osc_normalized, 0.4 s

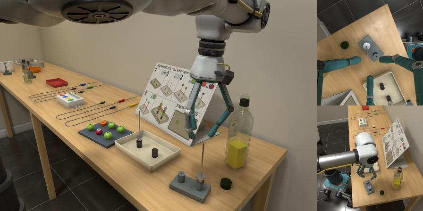R 575 -226 199, -5 3 -100, -83 56 6, 45, tips 0 -29 199, 25 14 200, -25 14 199. Camera 288 -672 474, 33 87 -36, 93 -36 0

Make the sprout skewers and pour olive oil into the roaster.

[0.011, -0.046, -0.002, -0.003, 0.000, -0.020, 0.49, 0.000, 0.000, 0.000, 0.000, 0.000, 0.000, 0.000, 0.000, 0.000]
